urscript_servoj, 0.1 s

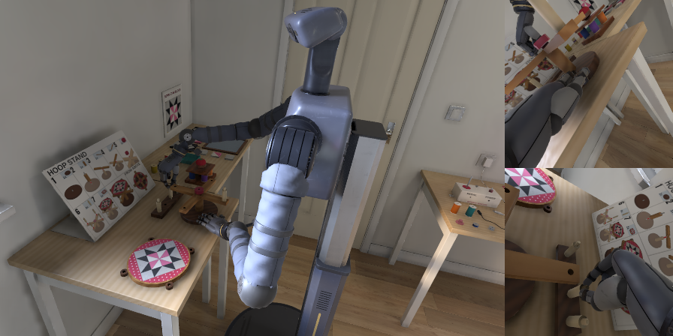R joints 45 32 -54 72 76 -54 -40, 597 -154 941, 1 0 -100, 49 87 0, 0, tips 15 38 124, 16 58 125, 6 44 68, -10 40 60, -21 40 54. L joints 2 25 -66 99 -30 -32 53, 332 -37 824, 25 -20 -95, -73 61 -32, 30, tips 56 -104 74, 27 -143 97, 4 -154 102, -18 -145 97, -40 -124 84. Torso joints 871. Base. Camera 23 831 1650, 19 -86 -48, -96 -26 8
servoj([0.7845, 0.5651, -0.9505, 1.2485, 1.3220, -0.9431, -0.6994]) # right
rq_move(255) # right
set_thumb([0.015, 0.038, 0.124]) # right
set_index([0.016, 0.058, 0.125]) # right
set_middle([0.006, 0.044, 0.068]) # right
set_ring([-0.010, 0.040, 0.060]) # right
set_little([-0.021, 0.040, 0.054]) # right
servoj([0.0380, 0.4301, -1.1534, 1.7240, -0.5300, -0.5508, 0.9178]) # left
rq_move(176) # left
set_thumb([0.056, -0.104, 0.074]) # left
set_index([0.027, -0.143, 0.097]) # left
set_middle([0.004, -0.154, 0.102]) # left
set_ring([-0.018, -0.145, 0.097]) # left
set_little([-0.040, -0.124, 0.084]) # left
set_torso([0.871])
set_base([0.000, 0.000, 0.0000])

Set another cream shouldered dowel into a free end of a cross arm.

servoj([0.8370, 0.6116, -0.9605, 1.3450, 1.3168, -0.9922, -0.5917]) # right
set_thumb([0.016, 0.044, 0.123]) # right
set_index([0.017, 0.053, 0.124]) # right
set_middle([0.006, 0.044, 0.066]) # right
set_ring([-0.010, 0.041, 0.059]) # right
set_little([-0.021, 0.040, 0.053]) # right
servoj([0.0668, 0.4308, -1.1782, 1.7170, -0.4652, -0.5912, 0.8932]) # left
rq_move(216) # left
set_index([0.026, -0.143, 0.097]) # left
set_middle([0.004, -0.140, 0.115]) # left
set_little([-0.040, -0.125, 0.084]) # left
set_torso([0.869])
set_base([0.000, 0.000, -0.0002])
